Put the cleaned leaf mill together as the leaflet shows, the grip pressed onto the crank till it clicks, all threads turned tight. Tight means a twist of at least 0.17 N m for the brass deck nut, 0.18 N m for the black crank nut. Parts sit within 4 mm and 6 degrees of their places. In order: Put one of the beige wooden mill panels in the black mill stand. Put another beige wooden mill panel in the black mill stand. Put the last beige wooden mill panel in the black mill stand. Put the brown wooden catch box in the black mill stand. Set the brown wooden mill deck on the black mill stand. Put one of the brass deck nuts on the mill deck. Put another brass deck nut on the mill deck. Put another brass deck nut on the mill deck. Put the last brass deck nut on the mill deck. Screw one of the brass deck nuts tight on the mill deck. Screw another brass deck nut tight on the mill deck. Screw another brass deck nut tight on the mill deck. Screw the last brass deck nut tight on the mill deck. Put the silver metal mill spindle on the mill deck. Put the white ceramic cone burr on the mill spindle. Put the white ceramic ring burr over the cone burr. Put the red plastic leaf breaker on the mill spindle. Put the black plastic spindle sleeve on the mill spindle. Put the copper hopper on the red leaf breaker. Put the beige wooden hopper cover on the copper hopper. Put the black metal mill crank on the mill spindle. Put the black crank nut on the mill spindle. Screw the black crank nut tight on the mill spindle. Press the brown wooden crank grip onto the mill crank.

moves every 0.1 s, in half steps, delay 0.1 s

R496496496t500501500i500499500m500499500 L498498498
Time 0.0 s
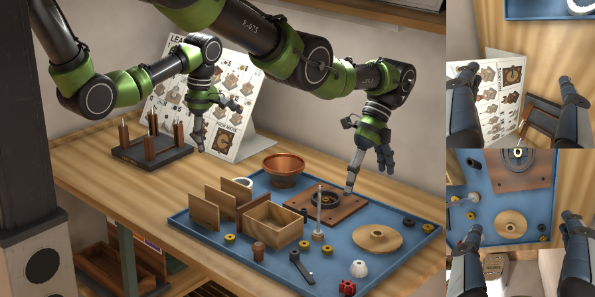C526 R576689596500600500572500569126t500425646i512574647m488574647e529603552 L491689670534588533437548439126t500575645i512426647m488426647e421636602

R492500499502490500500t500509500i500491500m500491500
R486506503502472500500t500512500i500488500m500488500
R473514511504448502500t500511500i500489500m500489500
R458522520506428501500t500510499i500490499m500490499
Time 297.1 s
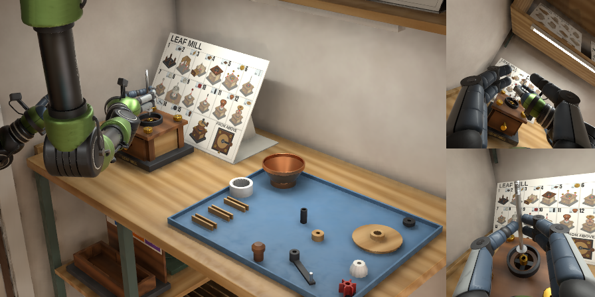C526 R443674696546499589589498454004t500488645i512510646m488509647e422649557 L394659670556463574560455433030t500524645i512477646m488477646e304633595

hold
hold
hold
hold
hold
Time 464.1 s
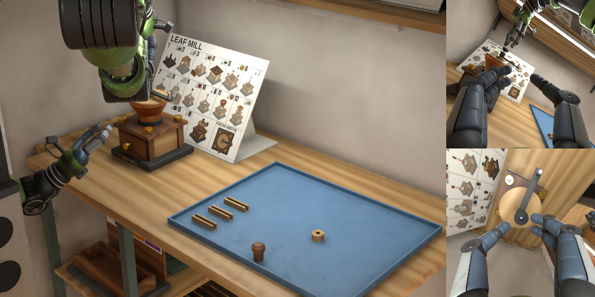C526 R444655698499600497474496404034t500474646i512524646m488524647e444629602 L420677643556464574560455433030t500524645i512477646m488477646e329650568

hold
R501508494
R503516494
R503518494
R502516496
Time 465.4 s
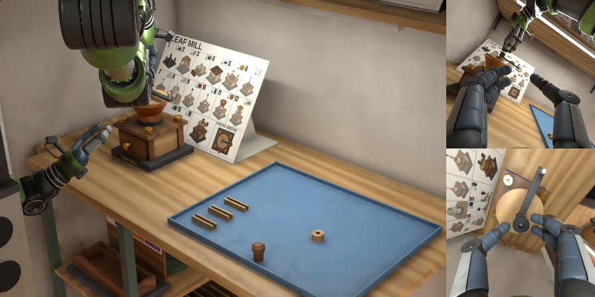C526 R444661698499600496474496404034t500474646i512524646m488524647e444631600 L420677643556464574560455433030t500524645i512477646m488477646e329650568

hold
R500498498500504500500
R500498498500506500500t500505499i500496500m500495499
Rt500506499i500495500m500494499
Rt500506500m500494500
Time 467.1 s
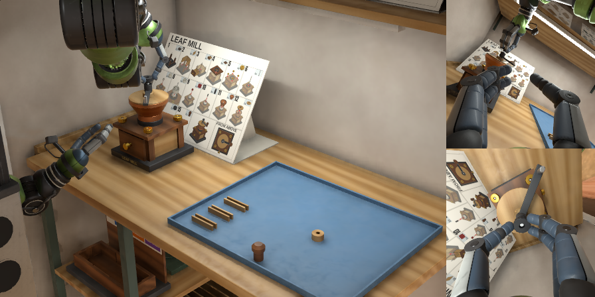C526 R444661698497600498410497457022t500480645i512519646m488519646e439621607 L420677643556464574560455433030t500524645i512477646m488477646e329650568

R500498496500478500500t500497500i500504500m500504500
R500498498500450500500m500503500
R500498498500430500500t500497500m500503500
R500498498502424500500t500503500i500496500m500496500
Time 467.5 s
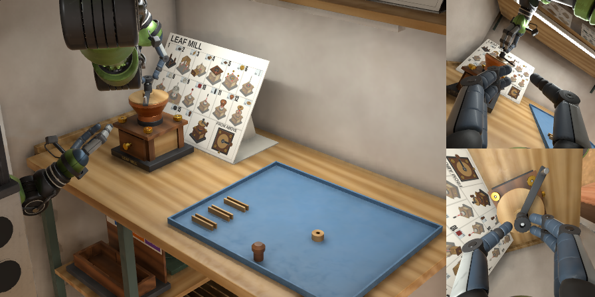C526 R444661698497600497419496441029t500477645i512523646m488523646e440624605 L420677643556464574560455433030t500524645i512477646m488477646e329650568

R500498498502440500500
R500498496502462500500
R500498498t500503500i500496500m500495500
R500498496500502500500t500501500i500499500m500499500
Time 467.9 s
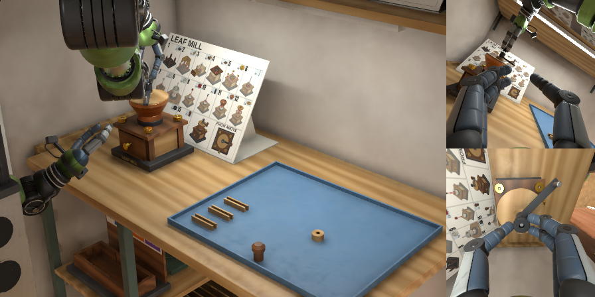C526 R444661698498600497437497422022t500480645i512519646m488519647e441628603 L420677643556464574560455433030t500524645i512477646m488477646e329650568

R502498496500532500500t500506498i500495498m500495498
R502498496500564500500t500512496i500491497m500491497
R502498496500586500500t500513494i500490496m500490496
R500498496502598500500t500508497i500493498m500493498
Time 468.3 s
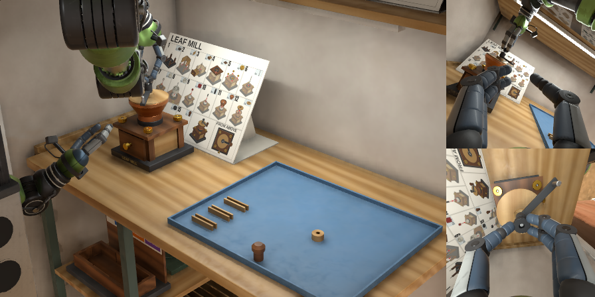C526 R444661698497600497420496440018t500483644i512518646m488517646e440625605 L420677643556464574560455433030t500524645i512477646m488477646e329650568

R500498496502602500500
R502496496502600498500t500505499i500495499m500494499
R502496496500572498500t500502500i500498500m500498500
Rt500500499i500501500m500501500
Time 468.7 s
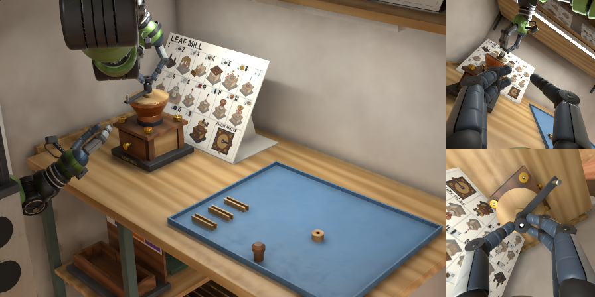C526 R444661698496600500401496487019t500482645i512518646m488517646e438615610 L420677643556464574560455433030t500524645i512477646m488477646e329650568

R502498496500518500500t500499500i500502500m500502500
R502498496500502500500t500497500i500503500m500503500
R502498498500472500500t500497500i500504500m500503500
R500498498500440500500m500503500
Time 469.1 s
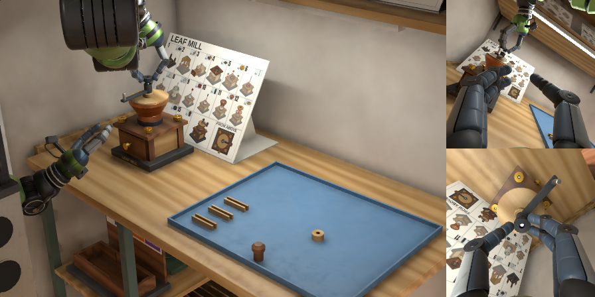C526 R444661698496600500400496492024t500479644i512521646m488520647e438614611 L420677643556464574560455433030t500524645i512477646m488477646e329650568

R500498498500414500500
R500498498500402500500
R500498498500398500500
R500498498502400500500t500501501i500497500m500496500
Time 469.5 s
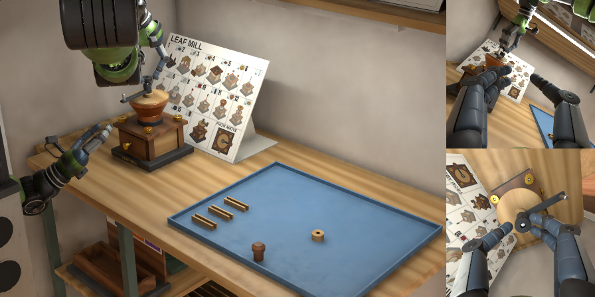C526 R444661698497600497416496447027t500478644i512523646m488522647e440623606 L420677643556464574560455433030t500524645i512477646m488477646e329650568

R500498498502426500500t500502501i500496500m500495500
R500498498502454500500m500495500
R502498498502480500500t500504501i500496501m500496500
R502498496502500500500i500496500m500497500
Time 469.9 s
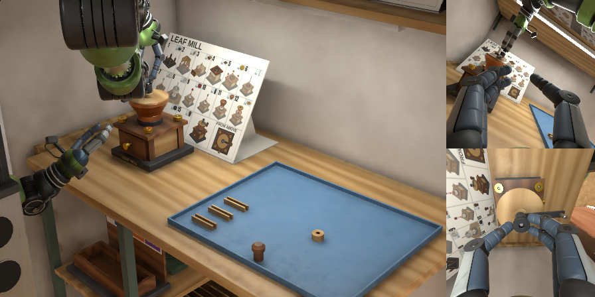C526 R444661698498600497437496422021t500480645i512519647m488518647e441628603 L420677643556464574560455433030t500524645i512477646m488477646e329650568

R502498496500532500500t500504499i500497499m500496499
R502500496500564500500t500508496i500494497m500492497
R502500496500588500500t500508496
R500498496500598498500
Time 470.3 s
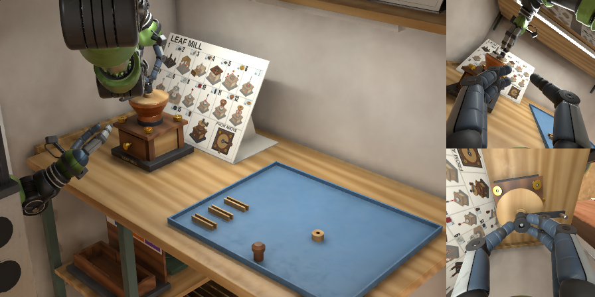C526 R444661698497600497420496440018t500482645i512518646m488517646e440625605 L420677643556464574560455433030t500524645i512477646m488477646e329650568

R500498496500602498500
R500496496500598498500
R502496496502572498500
Rt500506498i500496499m500494498
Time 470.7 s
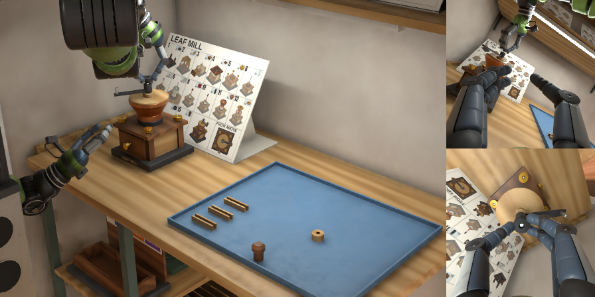C526 R444661698496600499401496487018t500482645i512518646m488517646e438615610 L420677643556464574560455433030t500524645i512477646m488477646e329650568

Rt500502499i500499499m500498499
R502496496500508500500t500499500i500501500m500501500
R502496496500502500500t500498500i500502500m500502500
Rt500497500i500503500m500503500
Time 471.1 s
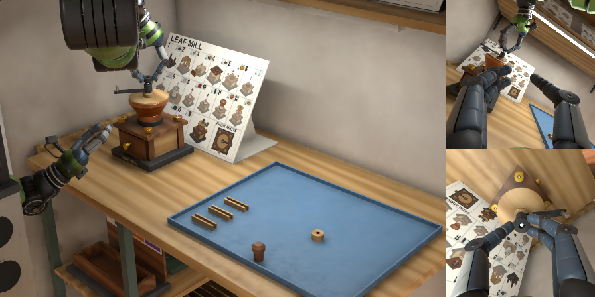C526 R444661698497600500400497495022t500480645i512520646m488519647e438613611 L420677643556464574560455433030t500524645i512477646m488477646e329650568

R500498496500498500500t500496500i500504500m500504500
Ri500504500m500504500
Rm500502500
Ri500501500
